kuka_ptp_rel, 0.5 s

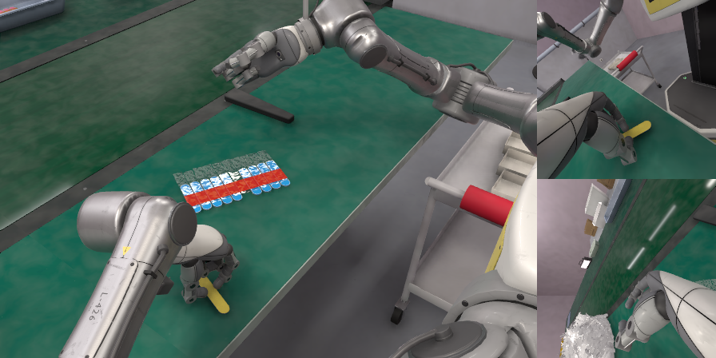R joints 45 50 -24 128 64 -57 139, 632 -72 256, 10 99 0, 79 -8 -61, 12, tips 16 31 123, 18 71 124, 7 47 80, -11 44 71. L joints 47 60 -40 128 101 -74 -34, 482 150 11, 0 0 -100, 23 97 0, 2, tips 18 -39 122, 19 -66 124, 7 -47 71, -11 -44 64. Torso joints 524. Camera 97 504 666, 47 -61 -64, -79 -61 0

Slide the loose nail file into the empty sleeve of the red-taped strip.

R: GRIP(12.0)
L: PTP_REL {A1 2.45, A2 0.61, A3 2.88, A4 -2.98, A5 7.12, A6 -0.48, A7 6.27}
L: GRIP(0.0)
L: SET_middle({middle_x 0.0, middle_y -1.0, middle_z -1.5})
L: SET_ring({ring_x 0.0, ring_y -0.8, ring_z -1.5})
